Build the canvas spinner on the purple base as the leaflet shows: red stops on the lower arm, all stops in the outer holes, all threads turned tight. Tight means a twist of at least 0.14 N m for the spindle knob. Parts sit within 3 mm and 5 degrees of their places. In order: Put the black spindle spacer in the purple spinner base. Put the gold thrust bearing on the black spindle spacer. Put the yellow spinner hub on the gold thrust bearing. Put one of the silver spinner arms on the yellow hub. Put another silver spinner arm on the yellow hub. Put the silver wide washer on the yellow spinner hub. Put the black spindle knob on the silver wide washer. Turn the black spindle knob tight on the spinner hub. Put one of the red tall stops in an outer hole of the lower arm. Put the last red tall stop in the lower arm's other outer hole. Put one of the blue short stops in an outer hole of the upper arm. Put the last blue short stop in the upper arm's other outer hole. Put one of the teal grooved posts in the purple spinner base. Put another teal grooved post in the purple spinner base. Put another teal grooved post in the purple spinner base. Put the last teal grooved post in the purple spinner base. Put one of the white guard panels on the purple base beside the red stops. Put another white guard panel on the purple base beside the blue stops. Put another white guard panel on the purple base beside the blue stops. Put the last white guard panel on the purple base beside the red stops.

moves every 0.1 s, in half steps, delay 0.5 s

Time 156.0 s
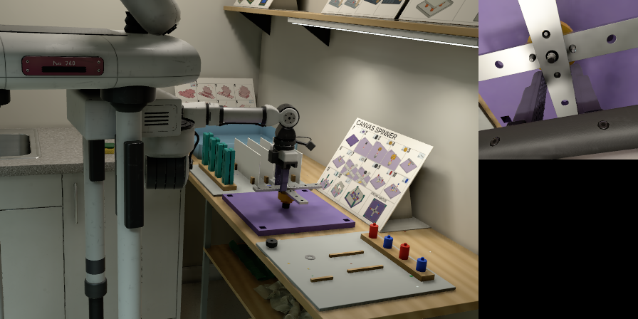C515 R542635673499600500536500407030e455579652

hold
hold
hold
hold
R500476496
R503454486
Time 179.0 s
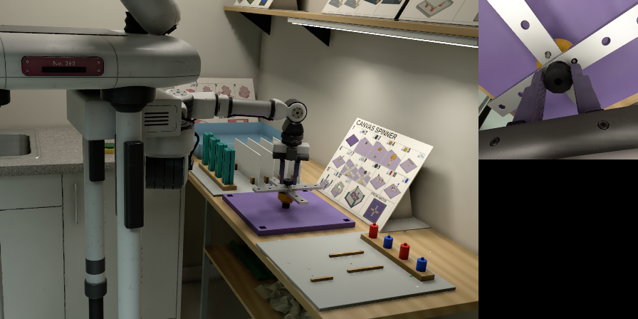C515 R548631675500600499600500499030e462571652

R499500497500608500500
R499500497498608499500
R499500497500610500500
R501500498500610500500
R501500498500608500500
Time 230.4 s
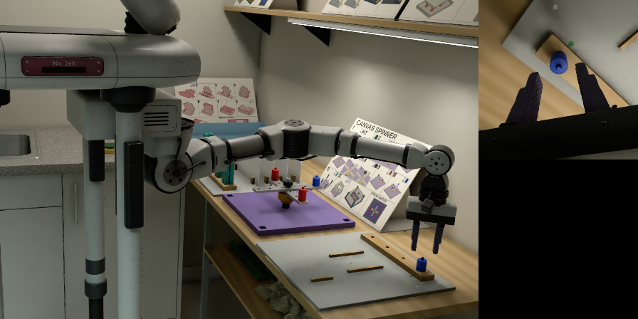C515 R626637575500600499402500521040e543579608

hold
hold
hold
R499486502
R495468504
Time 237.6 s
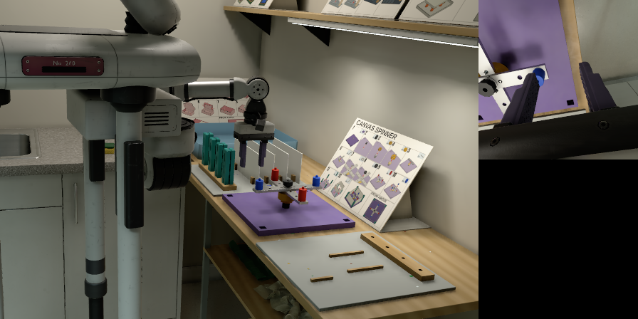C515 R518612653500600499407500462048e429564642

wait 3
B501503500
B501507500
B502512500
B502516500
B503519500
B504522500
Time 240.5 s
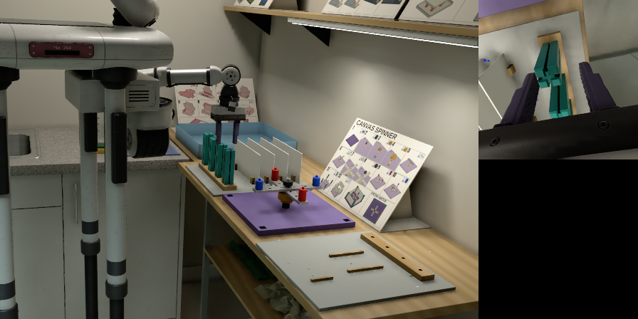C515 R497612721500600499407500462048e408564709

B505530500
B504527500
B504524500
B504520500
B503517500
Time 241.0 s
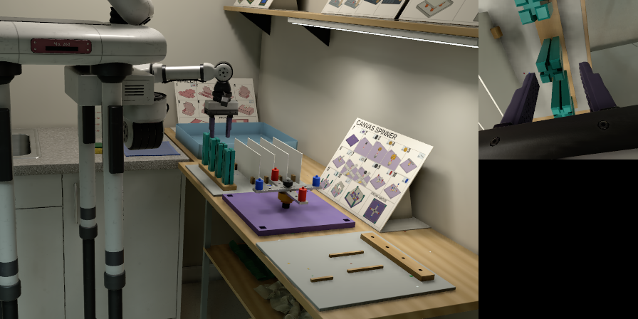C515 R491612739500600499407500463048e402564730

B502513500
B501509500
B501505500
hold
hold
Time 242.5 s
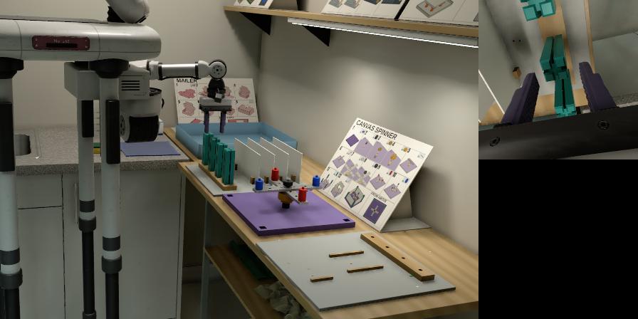C515 R485613760500600499407500463048e397565748

R500542500500500500460
R500530500500500500460
R500516500500500500460
R500506500500500500460
R500502500500500500468
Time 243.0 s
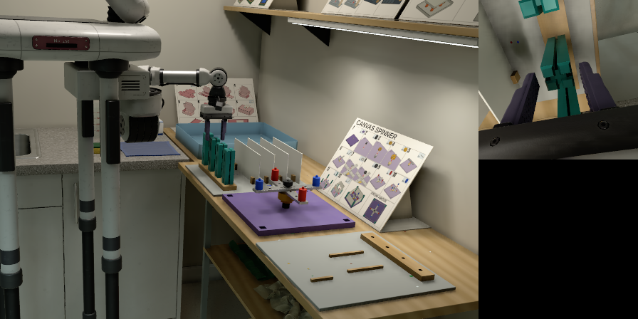C515 R486620761500600499407500463048e397568749

hold
hold
R500480500
R500456500
R500428500
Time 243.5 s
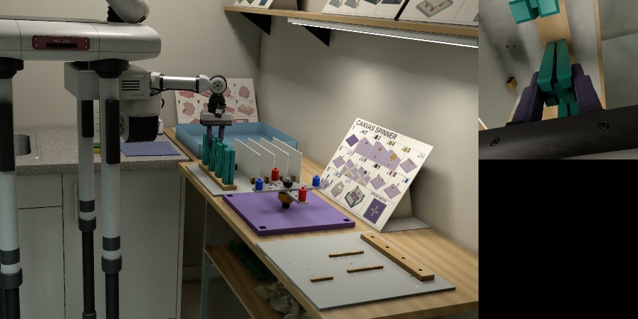C515 R486627761500600499407500463031e397571750

R500410500
R502400496
R509396491
R524402476
R541416461
R558442445
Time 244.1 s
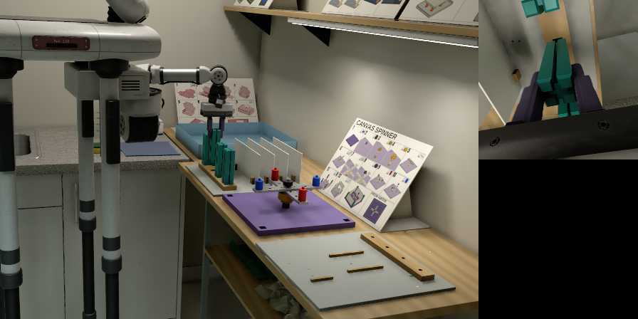C515 R486618761500600499407500463031e397567749

R570468433e570490517
R575490427e577502521
R576504425
R576508425
R576508425
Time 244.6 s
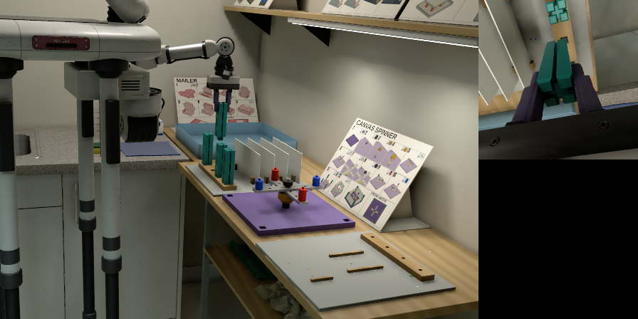C515 R492590755500600499407499464031e404554747

R578508426
R578508426e597512501
R576508425e598518498
R576510425
R576508425
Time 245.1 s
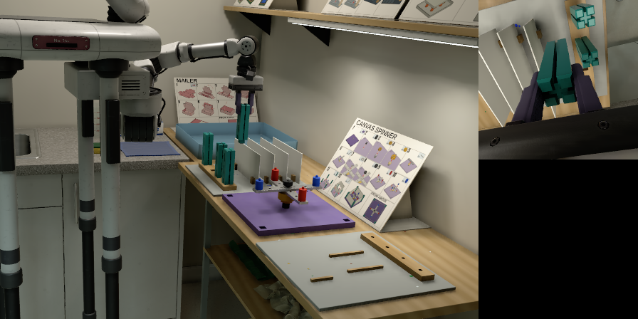C515 R513589735499600499407499464031e425551750

R576508425
R578508426
R578508426e596520467
R576508425e597528463
R576510425
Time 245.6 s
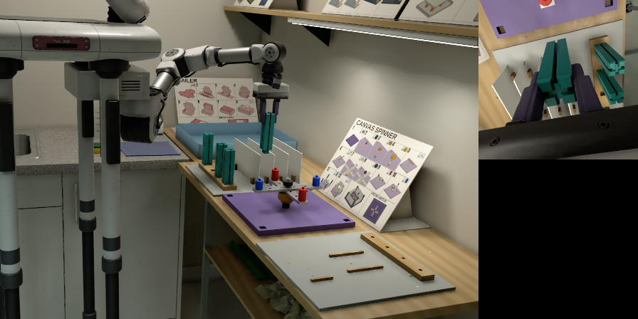C515 R534592715499600499407499464031e450551748

R576508425
R576506425
R578508426
R578508426
R578508426
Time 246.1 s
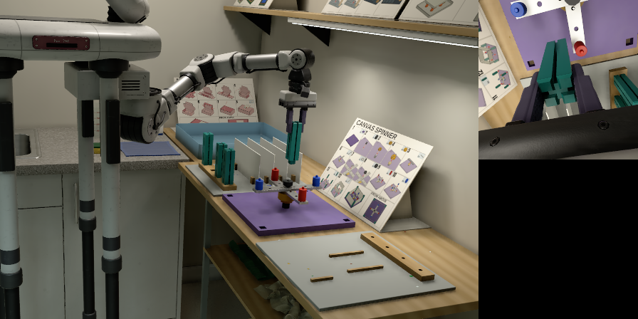C515 R554594694499600499407499464031e476553739

R576510425
R574522428
R568540436
R553564451
R536580467e524536467
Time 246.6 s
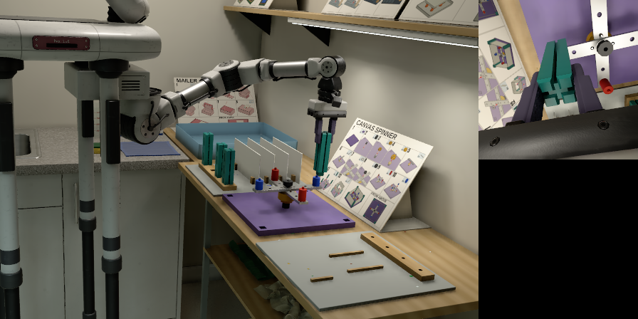C515 R575596674499600499407498463031e498555720

R518574487e511526492
R505552498
R500526500
R500508500
hold
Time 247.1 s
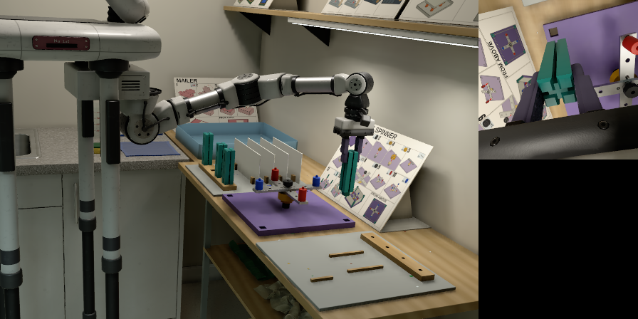C515 R592607657499600499407499463031e513562697

hold
R501524503
R501546503
R502548501
R500532500
R500516500501500498500
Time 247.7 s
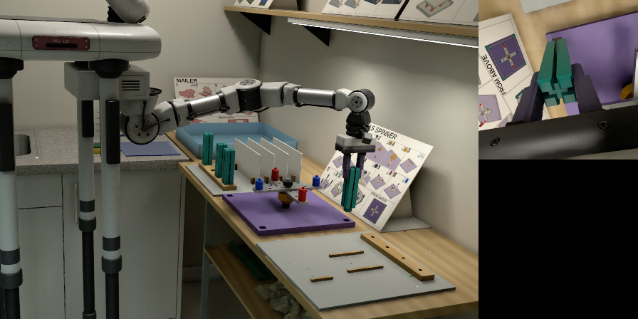C515 R594617656499600499407499463031e515567697

R500508500
R500508500
R500510500
hold
hold
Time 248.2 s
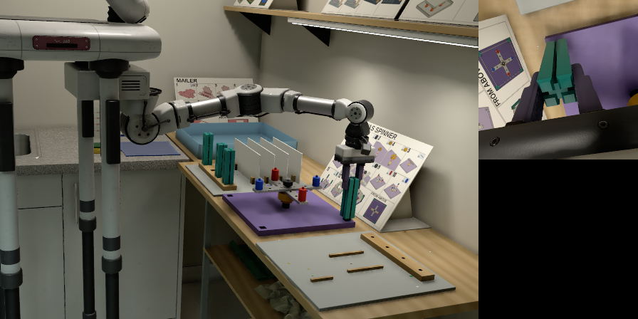C515 R594626656499600499407499463032e515571698

R500500500
hold
R500500500500500500512
hold
hold
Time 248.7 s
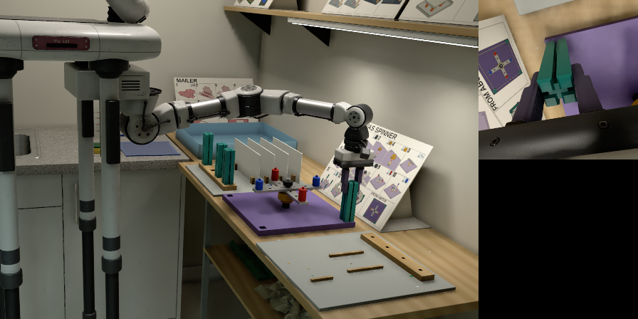C515 R594628656500600499407500463031e515571699

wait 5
R499472502
R495442504
R482418513
R464412526500500500504
R442426542
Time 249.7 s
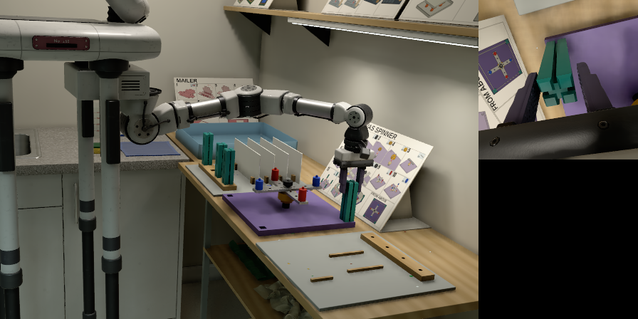C515 R594628656500600499407500463043e515572699

R425452556
R414478563
R411494566
R409504565
R409506565
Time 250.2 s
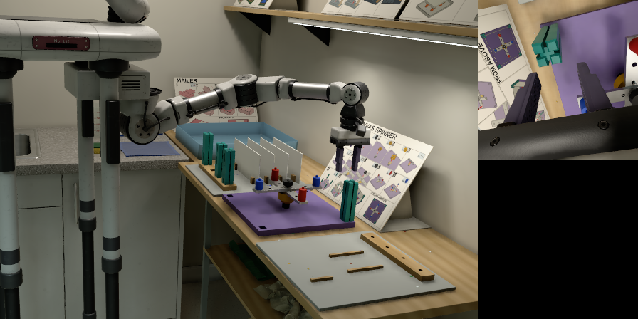C515 R589610660500600500407500463043e512563702

R408506567
R408508567e417514571
R409508565e418532570
R411506566e413528562
R410506568
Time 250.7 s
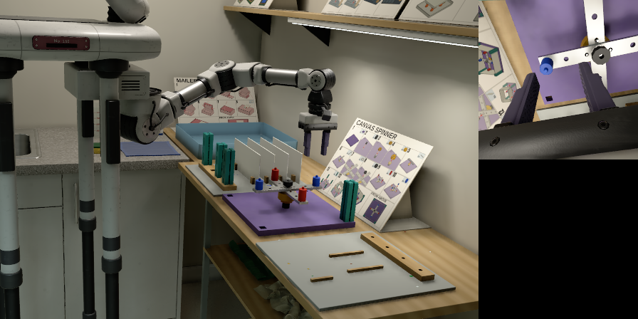C515 R565606677501600500407501463047e493556725

R409506565
R409506565
R411506566e388500527
R409506565e385504521
R409504565e386512514
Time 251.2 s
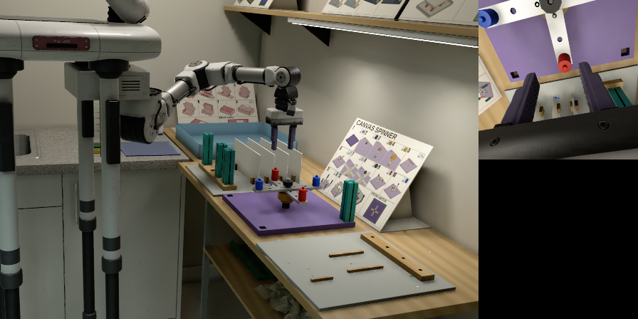C515 R541608695501600500407501463047e470560744

R411506566499500502500
R417508563
R442516542
R470524523
R489520508
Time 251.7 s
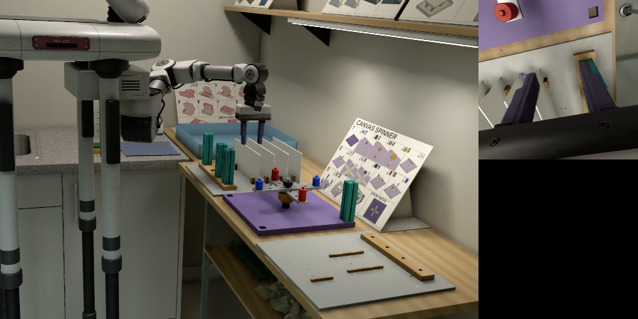C515 R516609712501600500407500463047e441562754

hold
hold
hold
R502510501
R502522501
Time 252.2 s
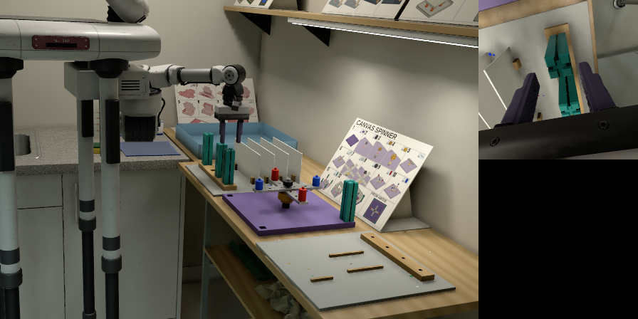C515 R500613724500600499407500463047e418568755

R500534500
R500540500
R499544502
R500542500500500500460
R500530500500500500460
R500516500500500500460
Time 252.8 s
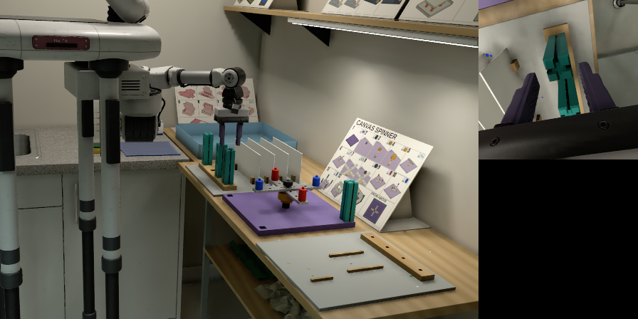C515 R500615724500600499407500463047e417569755

R500506500
hold
R500500500500500500465
hold
hold
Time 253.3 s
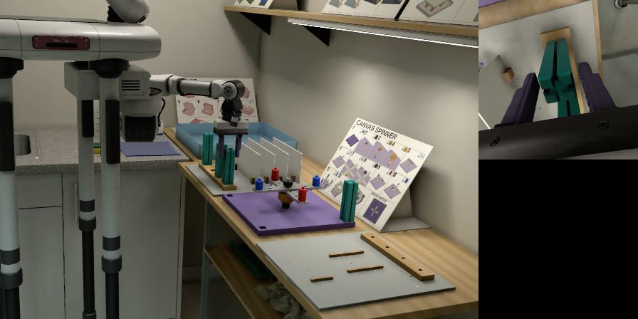C515 R500626724500600499407499463047e417574756

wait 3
R500478500
R501454498
R502430492
R506414480
R514416456
R521430430
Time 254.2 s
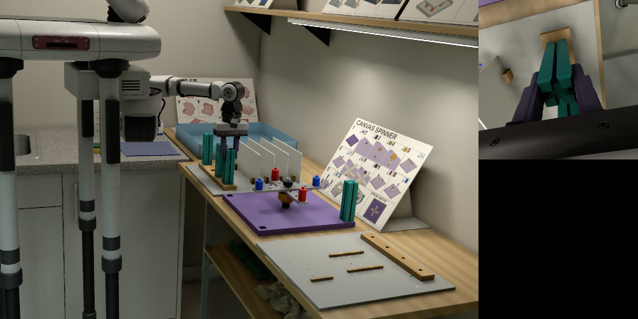C515 R500627724500600499407500463031e417575756

R527454410
R530472400
R530484396
R531488394e596474481
R532490392e606488479
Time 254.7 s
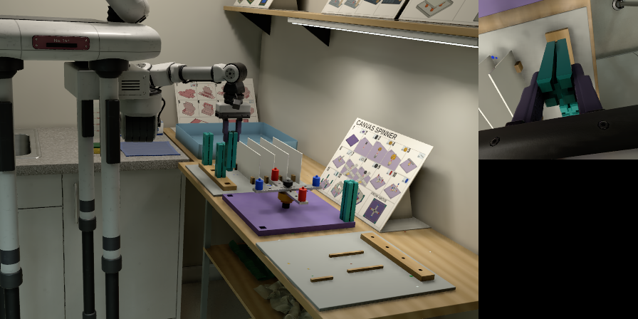C515 R502609719500600499407500463031e421565755

R534488393e615502475
R533488395e615504466
R533488395e606490454
R531490394e608498446
R531488394e603496437
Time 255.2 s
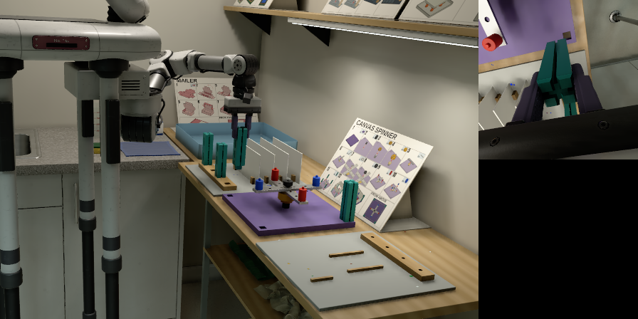C515 R509601695499600500407499463031e443553751

R533490395e600502431
R532496397e596510426
R530516400e582510426
R528540408
R520566432
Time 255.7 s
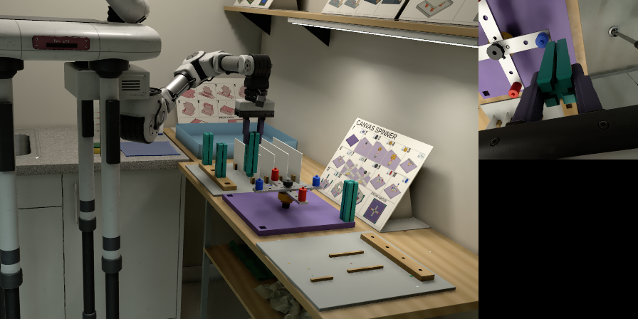C515 R519597664499600500407499463031e473552740

R513586457
R506578480
R503556495
R500528500
hold
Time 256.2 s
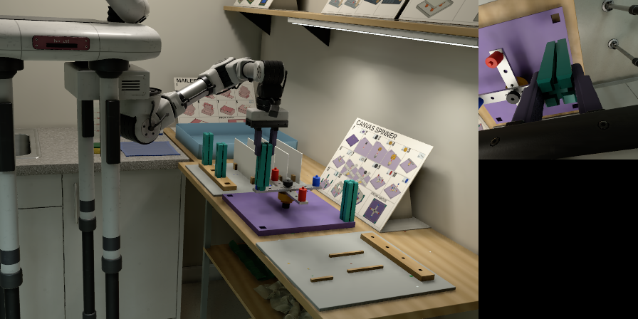C515 R526599639499600500407499463031e497553720

R499500502
hold
R500504500
R500526500
R500546500
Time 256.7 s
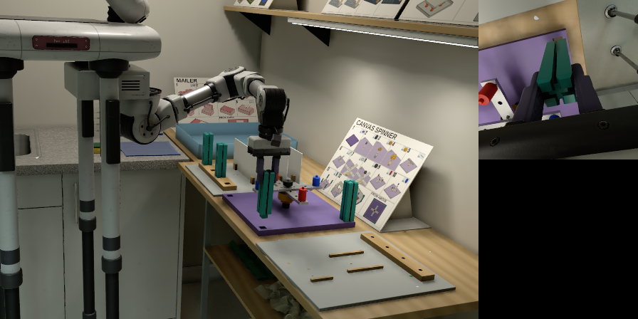C515 R529617630499600500407499463031e502559716

R502546501
R502532501
R500518500
R500508500
R500506500
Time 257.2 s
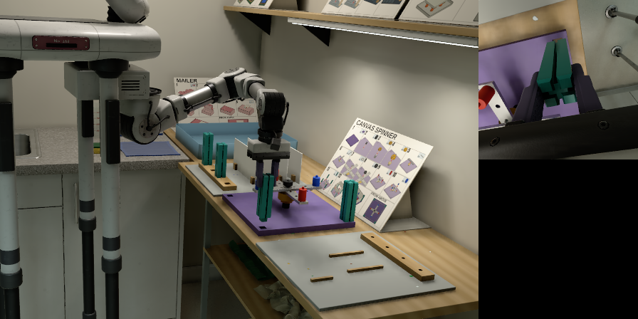C515 R529621631500600500407500463031e503560716

R500508500
R500506500
hold
hold
R500502500500500500512
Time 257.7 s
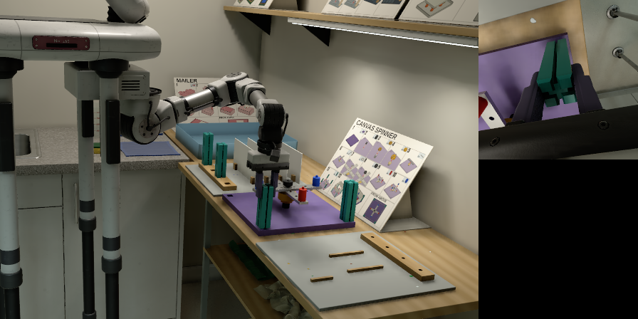C515 R529627631500600500407500463031e504564717

hold
hold
hold
hold
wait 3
R499472502
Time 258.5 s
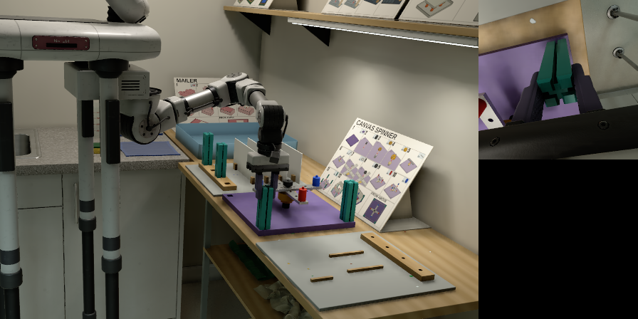C515 R529628631500600500407500463038e504564716

R496442507
R490422528
R484420552502500501504
R477442578
R470470595
R467490605
R466498607
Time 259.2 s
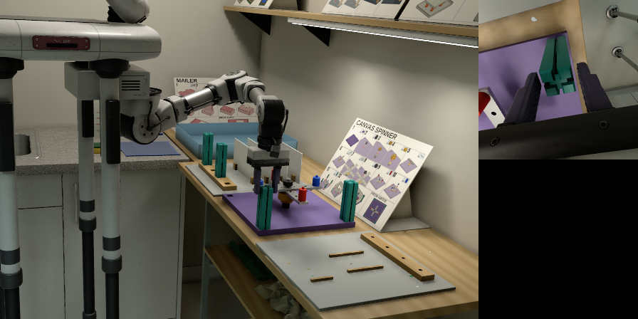C515 R529624631500600500407500463043e503562717

R466502607e412532573
R467502605
R467500605
R466500607
R465502606e388516540
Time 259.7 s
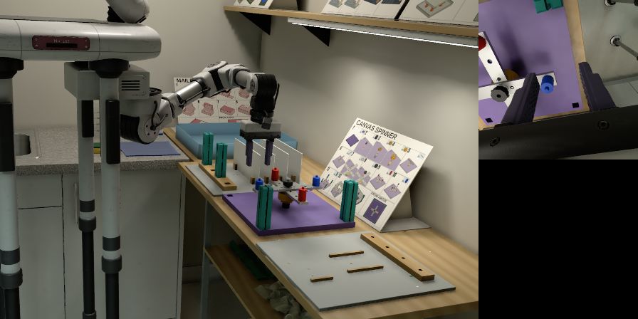C515 R523610650500600500407500463047e486558734

R467500605e383500529
R467500605e386500519
R467500605e384492509
R466502607e393500502
R466500607e399494494
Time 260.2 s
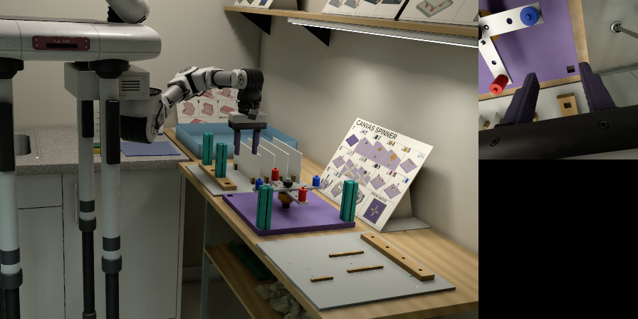C515 R513610681499600500407500463047e459567751

R467500605e406492489
R467500605e422502488
R467500605500500500500e433514490
R468504599e440490482
R477514569e459482483
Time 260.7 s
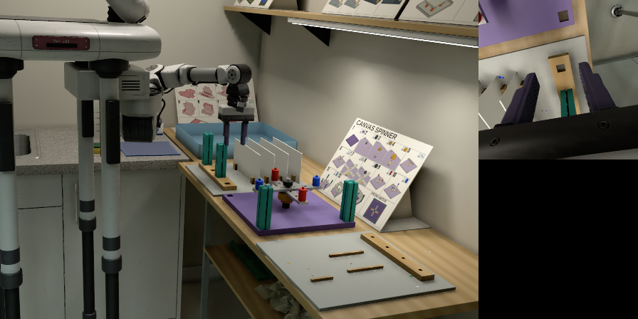C515 R503610710499600500407499463047e428567756

R488522535e480502494
R498518512e497510501
R500508504
hold
hold
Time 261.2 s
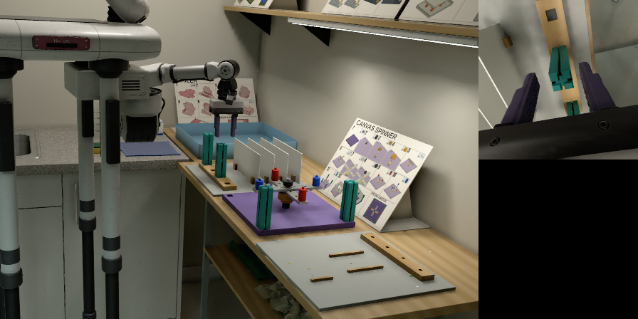C515 R494610738500600499407499463047e407567753

hold
hold
R503510499
R503520499
R503532499
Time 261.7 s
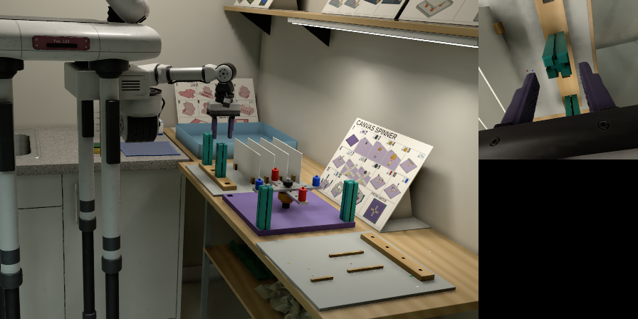C515 R493614743500600499407500463047e405568752

R500540500
R498546499
R500542500500500500460
R500530500500500500460
R500516500500500500460
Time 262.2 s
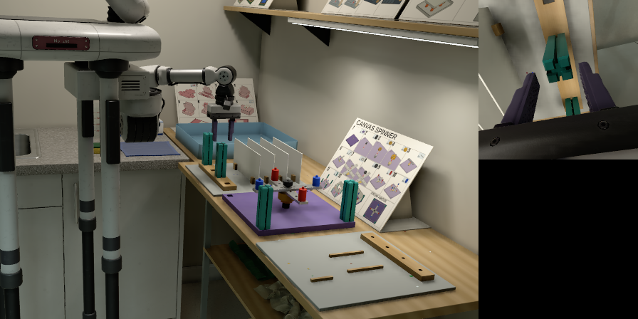C515 R493617742500600499407499463047e405569752

R500506500500500500462
hold
hold
hold
hold
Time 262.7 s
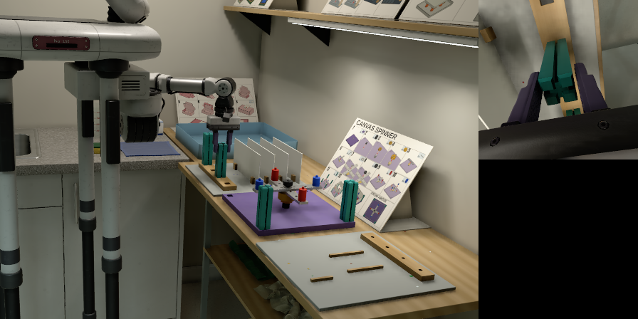C515 R493626742499600499407499463038e405574753

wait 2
R500482500
R500458500
R500430500
R503412499
R511404497
R522404493
R545414488
R566428483
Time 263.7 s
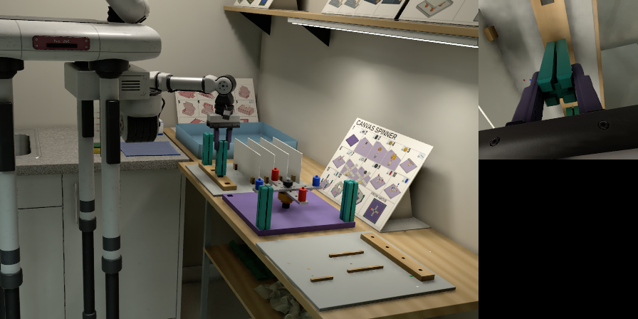C515 R493623742500600499407499463031e405572753

R583454476
R594476473
R599494471
R601502472
R601504472
